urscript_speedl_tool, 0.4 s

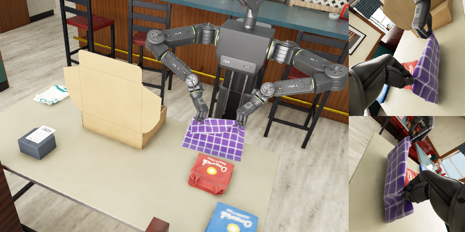R 216 897 1260, -6 99 -12, 59 -7 -81, 0, tips 12 35 105, 18 43 106, 3 41 105, -10 38 102, -24 40 92. L 395 845 1182, -5 99 -12, 93 9 36, 0, tips 14 -31 105, 17 -41 105, 2 -41 105, -10 -38 102, -23 -40 92. Base. Camera 1031, 5 58 82, 100 -9 0

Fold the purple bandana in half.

speedl(in_tool([0.071, -0.040, 0.048, 0.03, 0.04, 0.03]), a=5) # right
rq_move(255) # right
set_thumb([0.000, 0.000, 0.000]) # right
set_index([0.000, 0.000, 0.000]) # right
set_middle([0.000, 0.000, 0.000]) # right
set_ring([0.000, 0.000, 0.000]) # right
set_little([0.000, 0.000, 0.000]) # right
speedl(in_tool([0.055, 0.059, 0.049, -0.04, 0.02, -0.06]), a=5) # left
rq_move(255) # left
set_thumb([0.000, 0.000, 0.000]) # left
set_index([0.000, 0.000, 0.000]) # left
set_middle([0.000, 0.000, 0.000]) # left
set_ring([0.000, 0.000, 0.000]) # left
set_little([0.000, 0.000, 0.000]) # left
set_base([0.000, 0.000, 0.000])
